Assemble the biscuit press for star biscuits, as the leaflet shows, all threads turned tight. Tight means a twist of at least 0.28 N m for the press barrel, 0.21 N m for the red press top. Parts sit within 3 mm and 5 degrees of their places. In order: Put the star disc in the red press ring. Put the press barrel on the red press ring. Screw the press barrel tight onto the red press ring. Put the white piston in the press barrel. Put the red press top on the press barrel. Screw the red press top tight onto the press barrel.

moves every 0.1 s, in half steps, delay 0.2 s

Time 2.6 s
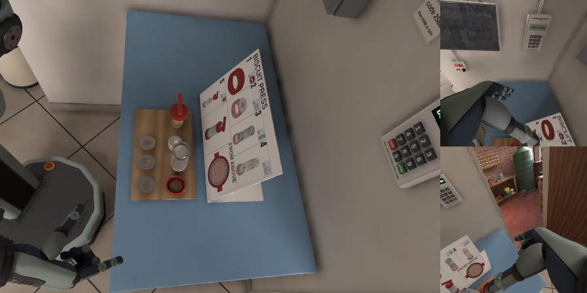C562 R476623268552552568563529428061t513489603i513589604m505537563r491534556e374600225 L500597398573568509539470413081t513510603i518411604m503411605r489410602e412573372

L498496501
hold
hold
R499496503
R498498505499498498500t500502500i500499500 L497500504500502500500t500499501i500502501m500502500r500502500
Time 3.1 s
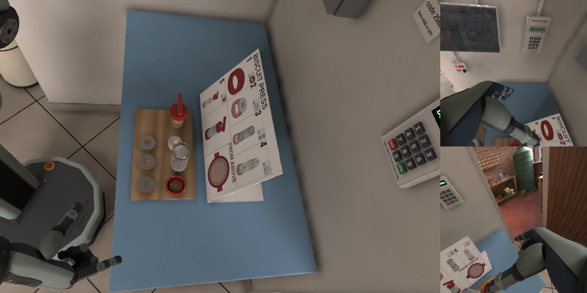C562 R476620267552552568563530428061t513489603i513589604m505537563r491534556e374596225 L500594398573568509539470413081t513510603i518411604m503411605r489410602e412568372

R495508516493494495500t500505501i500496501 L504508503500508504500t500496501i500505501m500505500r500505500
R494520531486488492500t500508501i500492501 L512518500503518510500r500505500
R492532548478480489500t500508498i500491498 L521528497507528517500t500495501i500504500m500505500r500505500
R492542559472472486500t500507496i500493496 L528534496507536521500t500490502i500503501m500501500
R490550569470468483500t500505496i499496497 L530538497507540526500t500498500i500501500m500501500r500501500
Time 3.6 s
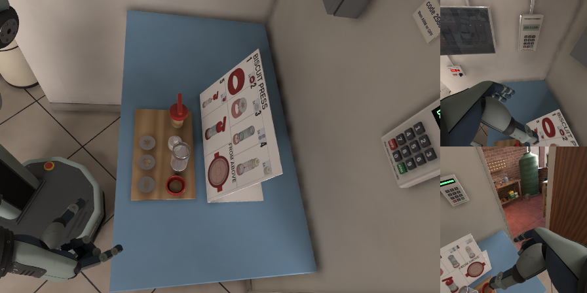C562 R475623272550555567569521431052t513496604i513583605m505537563r491534556e374597225 L502597397569572503532473409079t513507604i518416605m503415605r490415602e412568374

R488554578467468482500t500509501i500492501m500500499r500500499 L529538495507544526500m500501500
R488556578466466480500t500500498i500500498r501500500 L530544492509546525500t500503499
R487554576466466480500t500505499i500495499 L530548492508546523500
R488552573467468482500t501512498i501489498m500500498r500500498 L528548489507546521500
R487554576467466482500t500498498i500503498m500500501r499500500 L526550485506548519500
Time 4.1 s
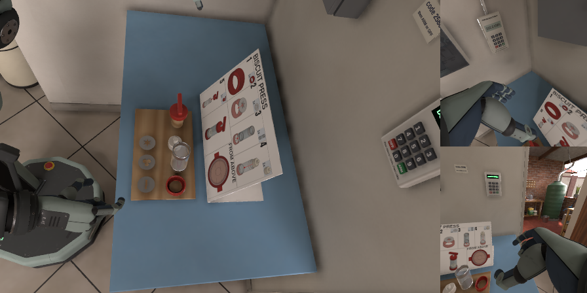C562 R473637289541567563587493451038t513505602i513573603m505537562r492534555e381597226 L510607395550585487502484401074t513504604i518418605m503417605r490416602e417569379

R487554576466466480500m500500501e559514520 L522550486506548519500
R488554573466466480500t498491499i499509499r500500501 L520548487506548519500
R488554573467466482500t499496499 L516548484505548518500
R487554576467468482500 L514548483503548514500
R485554577467468482500t499500500 L512548480503550514500
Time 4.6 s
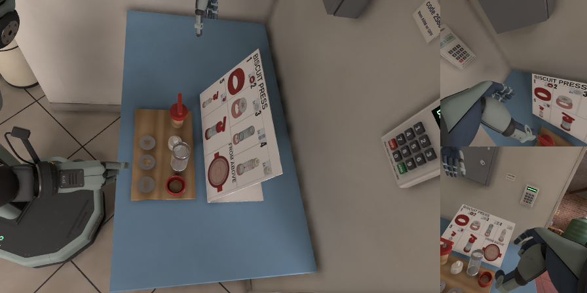C562 R470653309535579551593466488040t513503599i513576600m505537562r491534555e395599232 L516622391524594476460487409074t513504604i518418605m503417605r490416602e423571384

R485554577466466480500t501500500 L510546481503550514500
R486554574466466480500 L507546480501550511500
R487554571467466482500t501500500 L503548477500552509500
R488552569470468483500 L503546476499552507500
R487546562472472483500e546530550 L500542475500552504500
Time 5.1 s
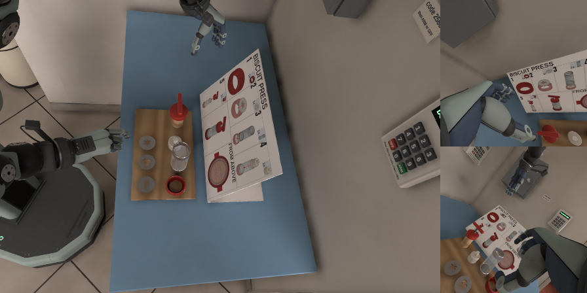C562 R467668329536586535583453530042t513502599i512577600m505537562r492534555e413602245 L520636385498597474425482436074t513504604i518418605m503417605r490416602e428574391

R490534547479478487500e532522537 L497542474500552504500
R491522530486486492500 L496540472497550504500
R493510513493492495500 L493540472496550500500
R495502503 L492538473495552496500
L491536471495552496500
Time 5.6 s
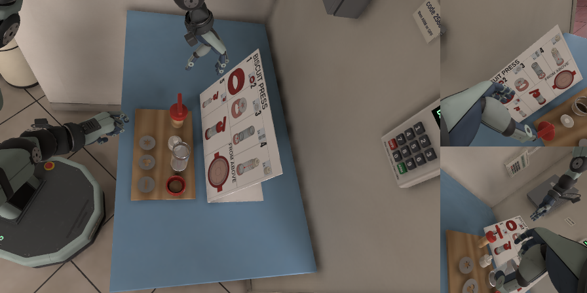C562 R465680344541588523566454560042t513502599i512577600m505537562r492534555e424608258 L520649378480596480404477484074t513504604i518418605m503417605r490416602e434577397

L489534472495550496500
L489532472492550490500
L486530471489550488500
L483528470488548486500
L483524470489548483500
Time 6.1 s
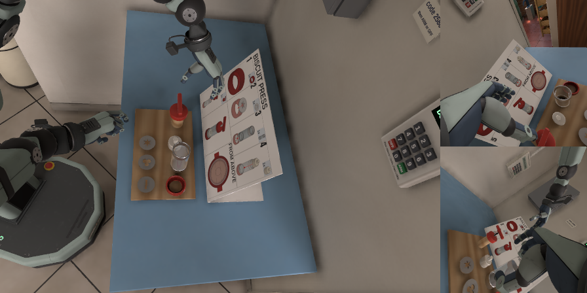C562 R465680345541588523565454560042t513502599i512577600m505537562r492534555e424608259 L518660371478596485407483533074t513504604i518418605m503417605r490416602e438582404

L483520470488546482500
L483516470486544478500
L483514473482542476500
L481512474482542476500
R497500499 L482506476482540471500
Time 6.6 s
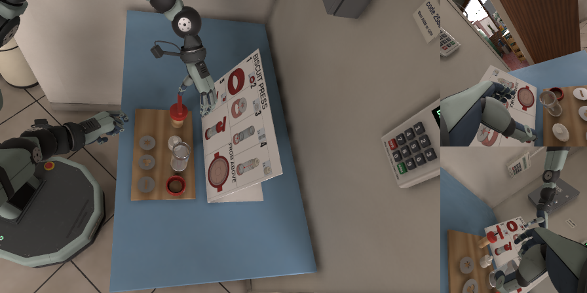C562 R465680345541588523565454560042t513502599i512577600m505537562r492534555e424608259 L514666363488598482430505571074t513504604i518418605m503417605r490416602e442588411

L482502476480536468500
L480500477481530470500
L482496480482526471500
L487496484486520478500
L490498490490514485500
